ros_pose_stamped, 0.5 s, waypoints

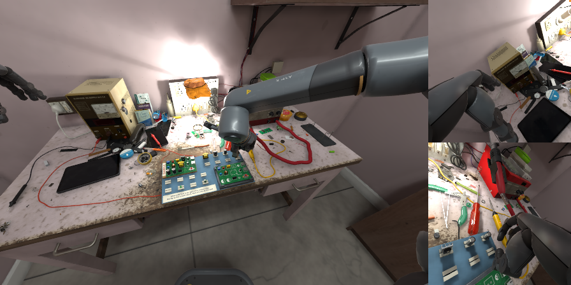R 514 -99 57, 0 1 -100, 78 -63 -1, 6, tips 17 30 107, 25 62 109, 6 43 75, -13 40 66. L 468 500 283, -1 0 -100, -98 -20 1, 96, tips 17 13 122, 29 -106 123, 6 -107 125, -18 -107 121. Base. Head 0 43. Camera 133 0 465, 73 0 -68, 0 -100 0
right_pose: {position: {x: 0.5142, y: -0.0987, z: 0.0575}, orientation: {x: -0.903, y: -0.430, z: -0.003, w: 0.006}}
right_gripper: {position: 0.0060}
right_thumb: {thumb_x: 0.0167, thumb_y: 0.0301, thumb_z: 0.1073}
right_index: {index_x: 0.0253, index_y: 0.0619, index_z: 0.1087}
right_middle: {middle_x: 0.0056, middle_y: 0.0434, middle_z: 0.0747}
right_ring: {ring_x: -0.0131, ring_y: 0.0401, ring_z: 0.0662}
left_pose: {position: {x: 0.4681, y: 0.4998, z: 0.2833}, orientation: {x: 0.776, y: -0.631, z: -0.001, w: 0.003}}
left_gripper: {position: 0.0960}
left_thumb: {thumb_x: 0.0169, thumb_y: 0.0127, thumb_z: 0.1219}
left_index: {index_x: 0.0291, index_y: -0.1060, index_z: 0.1235}
left_middle: {middle_x: 0.0056, middle_y: -0.1069, middle_z: 0.1246}
left_ring: {ring_x: -0.0180, ring_y: -0.1070, ring_z: 0.1210}
base: {forward: 0.0000, left: 0.0000, turn_left: 0.000}
head: {pan: -0.001, tilt: 0.751}

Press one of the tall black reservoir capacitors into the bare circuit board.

right_pose: {position: {x: 0.5402, y: -0.0935, z: 0.0570}, orientation: {x: -0.722, y: -0.692, z: -0.002, w: -0.001}}
right_thumb: {thumb_x: 0.0168, thumb_y: 0.0302, thumb_z: 0.1074}
right_index: {index_x: 0.0250, index_y: 0.0619, index_z: 0.1086}
right_middle: {middle_x: 0.0056, middle_y: 0.0439, middle_z: 0.0742}
right_ring: {ring_x: -0.0133, ring_y: 0.0404, ring_z: 0.0659}
left_pose: {position: {x: 0.4680, y: 0.4996, z: 0.2835}, orientation: {x: 0.776, y: -0.631, z: -0.001, w: 0.003}}
base: {forward: 0.0001, left: 0.0000, turn_left: 0.000}
